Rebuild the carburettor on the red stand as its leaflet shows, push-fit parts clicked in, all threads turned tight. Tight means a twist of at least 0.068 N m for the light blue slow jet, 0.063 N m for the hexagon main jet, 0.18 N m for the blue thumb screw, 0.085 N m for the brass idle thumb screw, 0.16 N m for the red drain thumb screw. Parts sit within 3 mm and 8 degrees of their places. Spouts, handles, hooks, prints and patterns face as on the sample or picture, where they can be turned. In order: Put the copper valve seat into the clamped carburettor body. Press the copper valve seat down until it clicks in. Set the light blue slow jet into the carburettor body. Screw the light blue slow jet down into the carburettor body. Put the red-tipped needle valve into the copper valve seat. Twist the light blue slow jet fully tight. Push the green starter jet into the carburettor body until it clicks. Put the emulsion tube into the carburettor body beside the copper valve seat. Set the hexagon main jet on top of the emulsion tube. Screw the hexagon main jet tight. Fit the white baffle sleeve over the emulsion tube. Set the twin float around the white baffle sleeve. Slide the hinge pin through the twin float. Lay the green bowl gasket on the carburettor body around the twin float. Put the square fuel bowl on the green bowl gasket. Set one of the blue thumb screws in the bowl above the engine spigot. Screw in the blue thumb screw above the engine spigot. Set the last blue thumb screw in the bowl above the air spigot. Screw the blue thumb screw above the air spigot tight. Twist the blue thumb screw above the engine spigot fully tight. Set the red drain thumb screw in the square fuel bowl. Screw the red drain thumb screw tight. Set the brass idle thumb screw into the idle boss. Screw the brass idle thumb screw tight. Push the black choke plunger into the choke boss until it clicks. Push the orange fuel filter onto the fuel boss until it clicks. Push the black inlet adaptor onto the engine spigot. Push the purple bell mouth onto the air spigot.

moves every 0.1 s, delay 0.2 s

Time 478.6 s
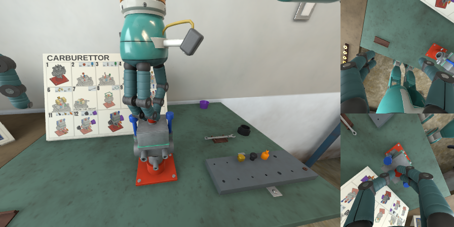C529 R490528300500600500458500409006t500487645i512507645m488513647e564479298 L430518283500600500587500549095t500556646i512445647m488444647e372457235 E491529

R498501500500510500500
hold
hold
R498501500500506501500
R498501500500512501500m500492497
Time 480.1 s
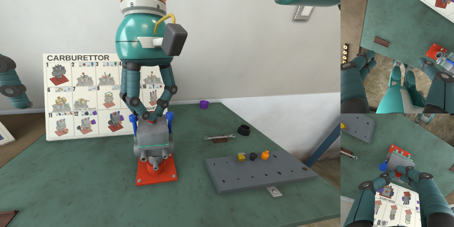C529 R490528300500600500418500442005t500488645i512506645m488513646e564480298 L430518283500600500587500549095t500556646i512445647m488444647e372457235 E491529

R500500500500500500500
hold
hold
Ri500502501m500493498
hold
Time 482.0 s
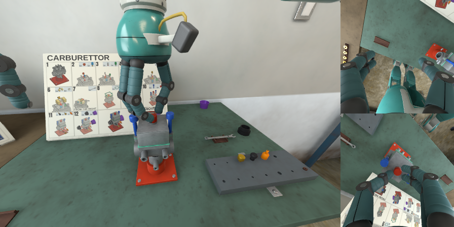C529 R489527300499600500443500418017t500483645i512517646m488517646e564479298 L430518283500600500587500549095t500556646i512445647m488444647e372457235 E491529

R499506500500461499500
R500504500500477500500
hold
hold
R500500500500500500500
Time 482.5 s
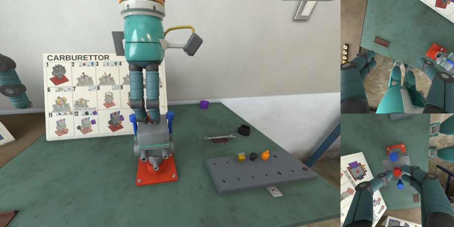C529 R489529300500600500502500400019t500482645i512517646m488518646e564478298 L430518283500600500587500549095t500556646i512445647m488444647e372457235 E491529

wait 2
Rt500504500i500495500m500496500
hold
Rm500496500
Rt500499500i500495500m500496500
R500500500i500495500m500496500
Ri500499500m500496500
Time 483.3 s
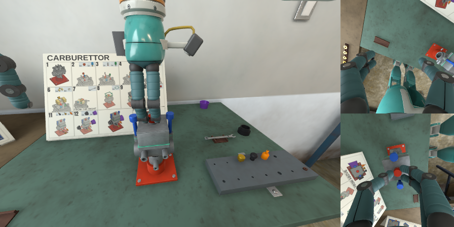C529 R489529300500600500502500400013t500484645i512513647m488514646e564478298 L430518283500600500587500549095t500556646i512445647m488444647e372457235 E491529

Ri500501500m500495500
Rt500501500i500498499m500499500
Rt500509497i500491497m500494497
Rt500513495i500488496m500491496
Rm500491496
Rt500513494i500489495m500490495
Rt500514494i500487494m500489495
hold
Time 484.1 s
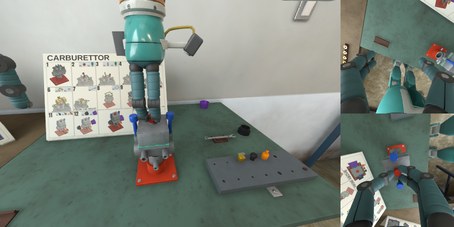C529 R489529300500600500502500400007t500486644i512510646m488510646e564478298 L430518283500600500587500549095t500556646i512445647m488444647e372457235 E491529

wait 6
R500500500500507500500
R500500500500513500500
R500500500500515500500
R500500500500516500500t500516493i500485494m500487495
R500500500500516500500t500518492i500484493m500486494
R500500500500516500500t500520490i500483492m500484493
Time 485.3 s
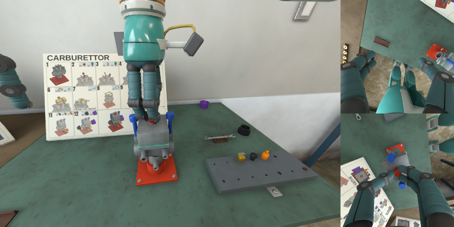C529 R489529300500600500484500401007t500486644i512509646m488510646e564478298 L430518283500600500587500549095t500556646i512445647m488444647e372457235 E491529

R500500500500516500500
R500500500500515500500t500520490m500483492
R500500500500510500500
hold
hold
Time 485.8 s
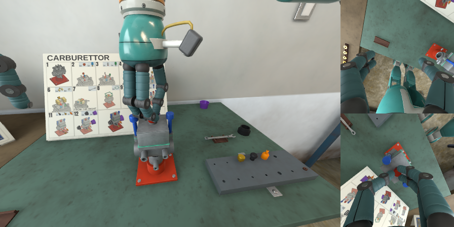C529 R489528300500600500458500409005t500486644i512508646m488509646e564479298 L430518283500600500587500549095t500556646i512445647m488444647e372457235 E491529

Rt500516493i500488494m500487494
Rt500505498i500496498m500496498
Rt500499500i500501500m500501500
R500501501t500498500i500502500m500502500
Rt500497500i500503500m500503500
Rt500496500i500504500m500503500
Rt500493500i500510500m500507500
Rt500496501i500512500m500508500
Rt500499501i500511500m500506500
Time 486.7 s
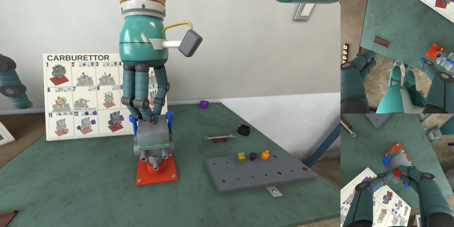C529 R489529300500600500456500410013t500482645i512511646m488514646e564479298 L430518283500600500587500549095t500556646i512445647m488444647e372457235 E491529

Ri500504501m500502501
Ri500499500m500499500
R500497499i500498500m500499500
R500495500i500498500
R500492500
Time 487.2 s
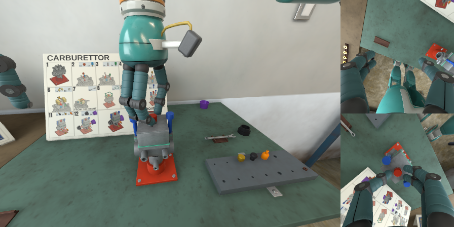C529 R489529300500600500456500410023t500480645i512521646m488520647e564479298 L430518283500600500587500549095t500556646i512445647m488444647e372457235 E491529

R500490500
R500493500
hold
hold
R517498500500485500500
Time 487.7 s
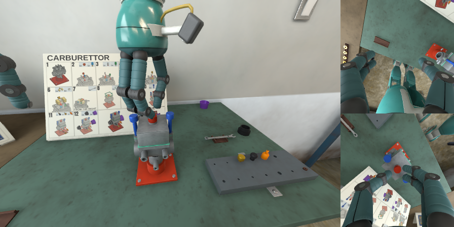C529 R489525300500600500456500410022t500480645i512519646m488519647e564477298 L430518283500600500587500549095t500556646i512445647m488444647e372457235 E491529

R533496500500471500500
R539496500500466500500
R539496500499465500500
R538496501499465500500
R538496501500465499500
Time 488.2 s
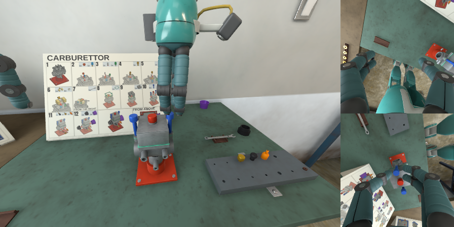C529 R502523300499600500495500400022t500480645i512519646m488519647e575476297 L430518283500600500587500549095t500556646i512445647m488444647e372457235 E491529

R538496500500465499500
R538496500500465499500
R538496501500465500500
R538496501500465500500
R538496501500465499500
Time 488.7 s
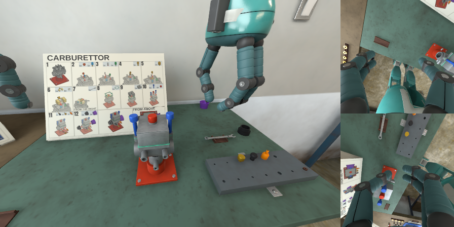C529 R523521301500600500557500418022t500480645i512519646m488519647e595474291 L430518283500600500587500549095t500556646i512445647m488444647e372457235 E491529

R537496500500466499500
R533496500500470500500
R528497500500474500500
R521498500500480499500
R515498501500486499500
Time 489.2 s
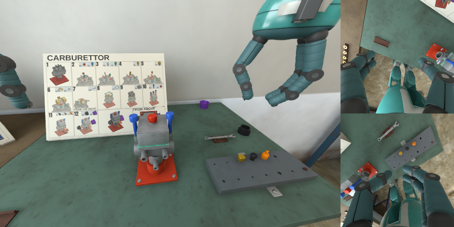C529 R543519302499600500593501464022t500480645i512519646m488519647e613470280 L430518283500600500587500549095t500556646i512445647m488444647e372457235 E491529

R508499501500493500500
hold
R500500500
hold
B499500500
B492500500
B480500500
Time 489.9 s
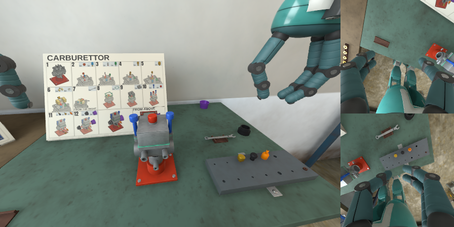C529 R548518302500600500598500481022t500480645i512519646m488519647e618468275 L430518283500600500587500549095t500556646i512445647m488444647e372457235 E491529

B466500500
B453500500
B444499499
B440499499
B440499499
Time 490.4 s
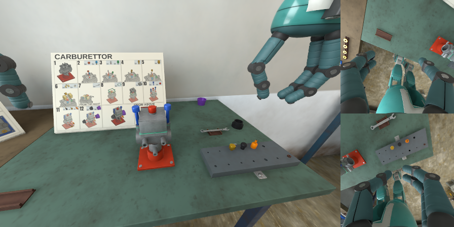C529 R549517299500600500598500481022t500480645i512519646m488519647e619466271 L431516280500600500587500549095t500556646i512445647m488444647e373455232 E491529

B444500500
B452500500
B463500500
B477500500
B491500500
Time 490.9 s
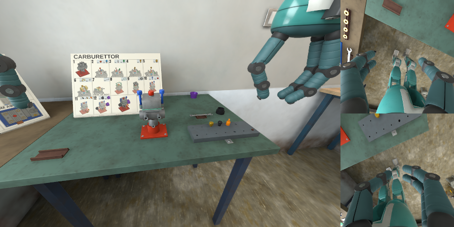C529 R550513300500600500598500480022t500480645i512519646m488519647e620464273 L432513282500600500588500548095t500556646i512445647m488444647e374452235 E491529

hold
hold
hold
hold
hold
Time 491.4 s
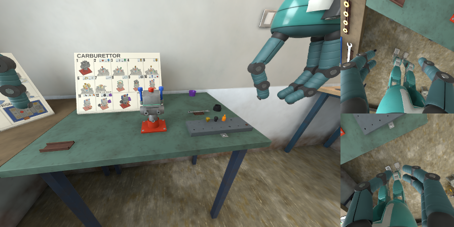C529 R545515300500600500598500481022t500480645i512519646m488519647e615465273 L426514281500600500587500549095t500556646i512445647m488444647e369453233 E491529

hold
hold
R497509515500484500500t500498500i500502500m500502500
R494519528500469500500
R493524534500463500500t500498500
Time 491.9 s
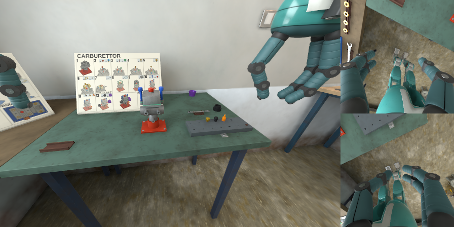C529 R545515300500600500598500481022t500480645i512519646m488519647e615465273 L426514281500600500587500549095t500556646i512445647m488444647e369453233 E491529

R493523535501462500500
R493522534501462499500
R493522534501462499500
R493522534501462500500
R494523535500462500500
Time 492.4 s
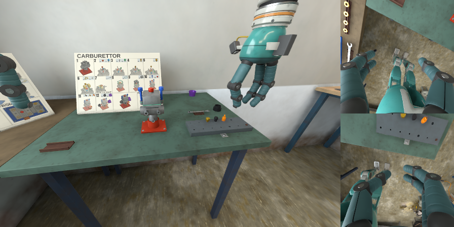C529 R541526317500600500590500544026t500478646i512521646m488521647e606473280 L427514281500600500587500549095t500556646i512445647m488444647e369453233 E491529

R494522534500462500500
R493522534501462500500
R493522534501462500500
R494522533501463500500
R494520529501467500500
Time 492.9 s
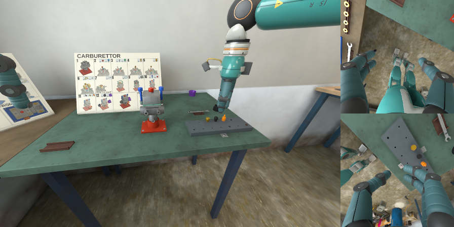C529 R537538335500600499540501592026t500478646i512521646m488521647e594478287 L426514281500600500587500549095t500556646i512445647m488444647e369453233 E491529

R495518525501472500500
R497517516501482500500
R499516507501492500500
R500510501
hold
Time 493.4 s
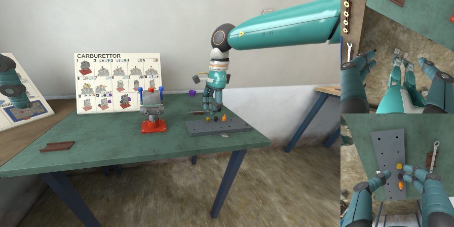C529 R534549350500600500487500599026t500478646i512521646m488521647e581482291 L426514281500600500587500549095t500556646i512445647m488444647e369453233 E491529

R500500500500500500500
hold
R500500500
hold
hold
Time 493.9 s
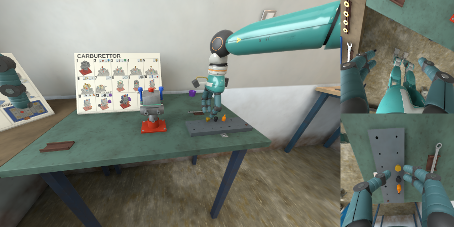C529 R534552350500600500485500599026t500478646i512521646m488521647e580484291 L426514281500600500587500549095t500556646i512445647m488444647e369453233 E491529

R500508500
R500516500500500499500
R500517500
R500512500
R500508500
R500506500
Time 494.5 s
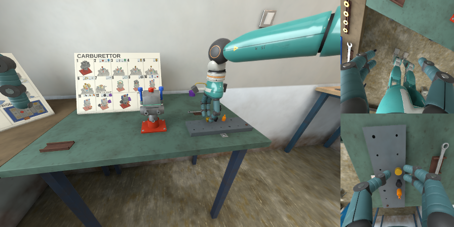C529 R534558350501600500485500599026t500478646i512521646m488521647e579486291 L426514281500600500587500549095t500556646i512445647m488444647e369453233 E491529

R500503500
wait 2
Rt500504500i500496500m500496500
Rt500505500i500495500m500495500
Rt500505500m500495500
Rt500505500i500495500m500495500
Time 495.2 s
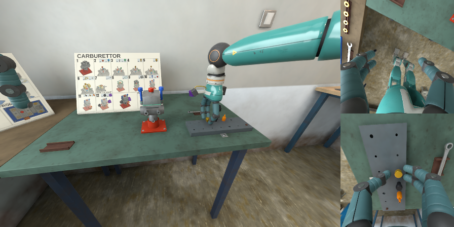C529 R534560350501600500485500599025t500478646i512521646m488521647e578487291 L426514281500600500587500549095t500556646i512445647m488444647e369453233 E491529

Rt500505500i500495500m500495500
Rt500505500i500495500m500495500
Rt500505500i500495500m500495500
Rt500501500i500495500m500495500
Rt500502499i500499499m500499499
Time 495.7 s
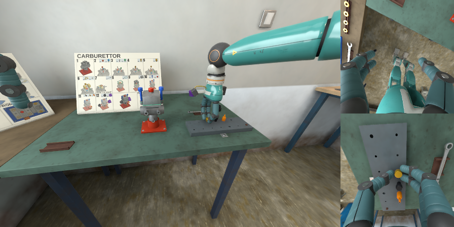C529 R534560350501600500485500599010t500486646i512513647m488513647e578487291 L426514281500600500587500549095t500556646i512445647m488444647e369453233 E491529

Rt500507497i500496498m500496498
Rt500512495i500493497m500493497
Rt500514494i500490496m500490496
hold
Ri500489496m500490496e501492502
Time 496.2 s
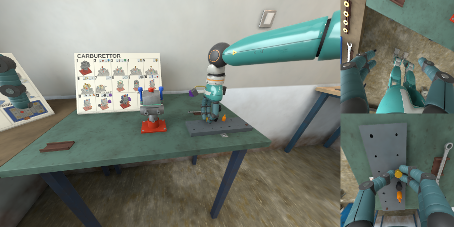C529 R534560350501600500485500599006t500488645i512512647m488511647e578487291 L426514281500600500587500549095t500556646i512445647m488444647e369453233 E491529

Re500484504
Re499481504
Ri500490496e498480504
Re497481504 L500500500
Re496482504
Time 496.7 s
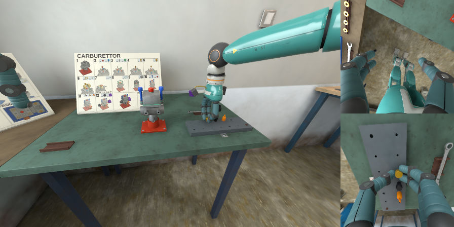C529 R534559350501600500485500599005t500489645i512512646m488511646e578482292 L426514281500600500587500549095t500556646i512445647m488444647e369453233 E491529

Re494482503
Re493482503
Re492483503
Re491484503
Re491485502
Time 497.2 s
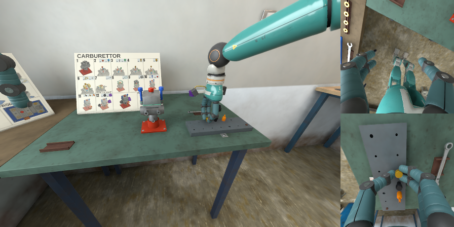C529 R534559350501600500485500599005t500489645i512512646m488511646e575472294 L426514281500600500587500549095t500556646i512445647m488444647e369453233 E491529

R500497499
R500493499
R500490500
R500488500500500501500
R499484498501502503500
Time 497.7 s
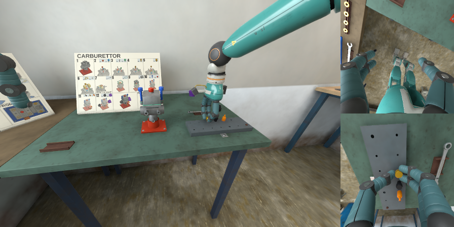C529 R534558350501600500485500599005t500489645i512512646m488511646e573465295 L426514281500600500587500549095t500556646i512445647m488444647e369453233 E491529

R497480496502505505500
R493481493504512512500
R490486489505518518500
R489489486504520522500
R488490486503520523500
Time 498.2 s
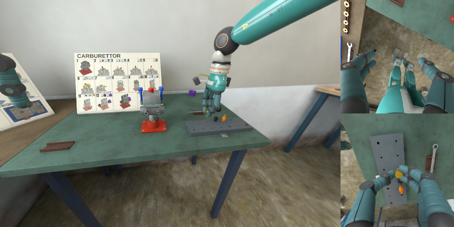C529 R533550348491600504494495600005t500489645i512512646m488511646e580459293 L426514281500600500587500549095t500556646i512445647m488444647e369453233 E491529

R488490486502520524500
R487489486501520525500
R488489486499519525500
R488490486497517526500
R487491486496516526500
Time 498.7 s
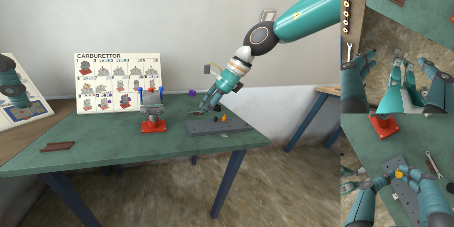C529 R524543340452585521537498593005t500489645i512512646m488511646e603457282 L426514281500600500587500549095t500556646i512445647m488444647e369453233 E491529

R486492486496517526500
R484493486496517525500
R481495486495518525500
R477498485496520523500e492501507
R473500485497522521500
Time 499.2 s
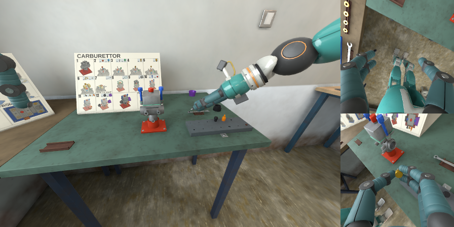C529 R517538334428561534558525578005t500489645i512512646m488511646e611463276 L426514281500600500587500549095t500556646i512445647m488444647e369453233 E491529

R471507488499526516500
R470512489501528511500e462527525
R470517491505529506500e456546523
R471521492508530504500e446560518
R471522493511529504500
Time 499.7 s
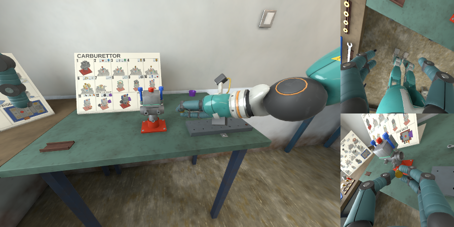C529 R503539327432538563572551547005t500489645i512512646m488511646e600468285 L426514281500600500587500549095t500556646i512445647m488444647e369453233 E491529

R470520494514528506500
R470521494517525508500
R471520495520522507500
R478516499516514498500
R486511505510506488500
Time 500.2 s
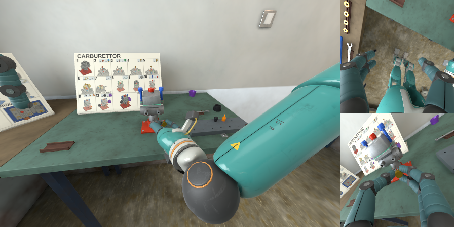C529 R488551324471516594583553517005t500489645i512512646m488511646e567504287 L426514281500600500587500549095t500556646i512445647m488444647e369453233 E491529

R493507509506502485500
R497505507503501488500
R499502504501500493500
R499500501
hold
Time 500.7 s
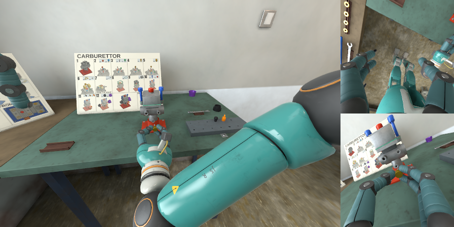C529 R481556326485500599592536514005t500489645i512512646m488511646e550513281 L426514281500600500587500549095t500556646i512445647m488444647e369453233 E491529

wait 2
R499499501
R498499503
R497499504
R497499505
R498499505
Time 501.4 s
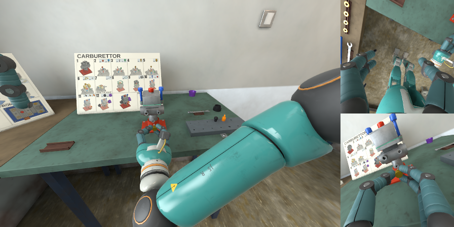C529 R480556326485500599593534514005t500489645i512512646m488511646e550513281 L426514281500600500587500549095t500556646i512445647m488444647e369453233 E491529

R498499504
R498499504
R499499503
R500500503
R500501503t500511496i500489496m500490496
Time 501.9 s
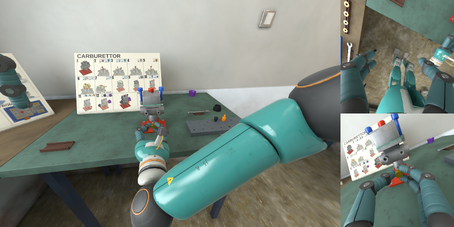C529 R479555329485500599593534514005t500489645i512512646m488511646e549512281 L426514281500600500587500549095t500556646i512445647m488444647e369453233 E491529

R500500503
R499500502499500500500
R500499503497500499500
R500499504494500499500
R499498503492500499500
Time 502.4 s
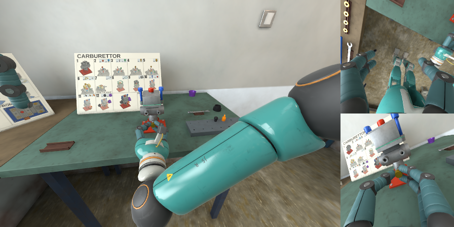C529 R479556330485501599593534514005t500488646i512511647m488511646e549512282 L426514281500600500587500549095t500556646i512445647m488444647e369453233 E491529

R498498503490500499500
R498499503491500498500
R499499503493500499500
R499500503496500500500
R500501499502500500500
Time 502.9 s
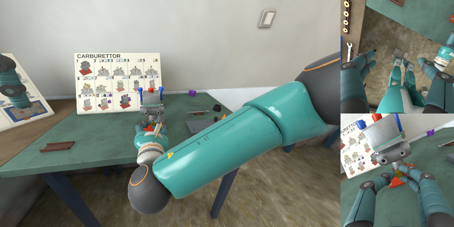C529 R478555332485517597594533509005t500488646i512511646m488511646e552508285 L426514281500600500587500549095t500556646i512445647m488444647e369453233 E491529

hold
hold
hold
hold
hold
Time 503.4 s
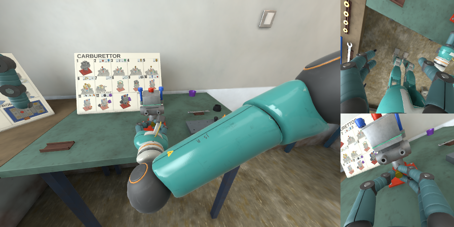C529 R478555332485516598594533509005t500489646i512510646m488512647e551508284 L426514281500600500587500549095t500556646i512445647m488444647e369453233 E491529

R500499501497503522500
R500499501494507545500
R501500500492508553500
R501500500492508554500t500511495i500492496m500488495
R501500500493508554500
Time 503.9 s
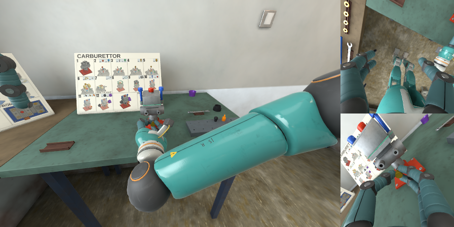C529 R478555332485516598565576497005t500489646i512510646m488512647e556515280 L427514281500600500587500549095t500556646i512445647m488444647e369453233 E491529

R501500500493508554500
R501501500492508554500e506520481
R501501499492508553500
R500502499492508554500
R500503499492508554500e501520479
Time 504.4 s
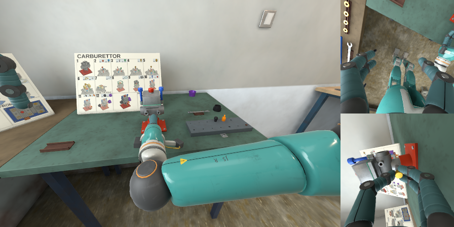C529 R479554333485516598479596481004t500489645i512509646m488511647e560525272 L426514281500600500587500549095t500556646i512445647m488444647e369453233 E491529

R500502499492508554500
R499503499492508553500
R499503499492508554500e496516477
R499503499492508554500
R498503499492508554500i500493497
